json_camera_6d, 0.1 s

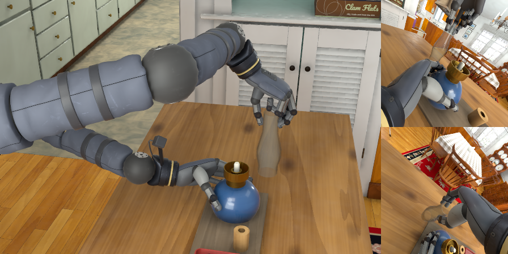R 186 -16 1174, 1 88 47, 100 4 -9, 29, tips 15 24 124, 24 68 125, 6 67 125, -10 41 57, -21 40 52. L 98 144 1146, 75 56 -34, -63 47 -62, 96, tips 16 16 122, 22 -95 126, 5 -101 125, -11 -100 121, -26 -93 108. Base. Camera 719, 0 -89 -46
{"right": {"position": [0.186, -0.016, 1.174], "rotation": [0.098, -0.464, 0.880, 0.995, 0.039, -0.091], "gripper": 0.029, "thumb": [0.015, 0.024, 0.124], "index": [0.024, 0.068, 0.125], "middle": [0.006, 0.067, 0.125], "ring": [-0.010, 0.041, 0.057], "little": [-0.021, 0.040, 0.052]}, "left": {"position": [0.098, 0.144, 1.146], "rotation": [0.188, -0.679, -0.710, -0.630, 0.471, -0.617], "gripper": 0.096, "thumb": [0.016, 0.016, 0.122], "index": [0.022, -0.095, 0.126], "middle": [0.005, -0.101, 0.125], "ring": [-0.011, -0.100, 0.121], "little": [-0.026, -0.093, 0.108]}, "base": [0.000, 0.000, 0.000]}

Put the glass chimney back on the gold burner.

{"right": {"position": [0.183, -0.058, 1.147], "rotation": [0.098, -0.463, 0.881, 0.995, 0.040, -0.090], "gripper": 0.014, "thumb": [0.017, 0.044, 0.119], "index": [0.022, 0.057, 0.122], "middle": [0.006, 0.059, 0.122], "ring": [-0.010, 0.041, 0.057], "little": [-0.021, 0.041, 0.051]}, "left": {"position": [0.099, 0.145, 1.149], "rotation": [0.189, -0.679, -0.709, -0.623, 0.475, -0.621], "gripper": 0.085, "thumb": [0.014, -0.021, 0.128], "index": [0.019, -0.070, 0.126], "middle": [0.006, -0.087, 0.125], "ring": [-0.010, -0.096, 0.121], "little": [-0.025, -0.091, 0.109]}, "base": [0.000, 0.000, 0.000]}
